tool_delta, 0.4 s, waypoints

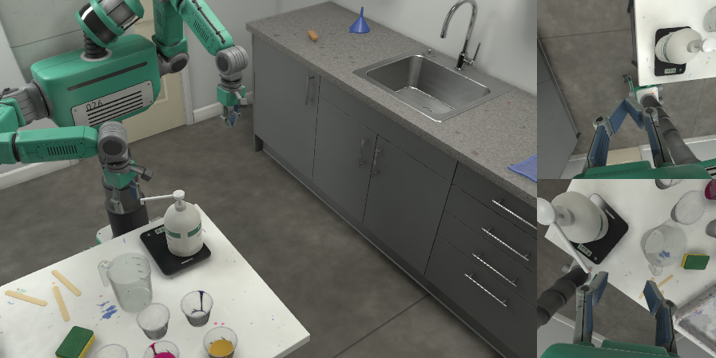R -394 966 1086, 0 100 1, -45 1 -89, 56. L -116 888 1371, -6 100 -5, -75 -8 -66, 0. Base. Camera 2040, 0 63 78, 100 -1 0

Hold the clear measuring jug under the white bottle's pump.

R479602588500500484500 L526643544495501500500 B500500500
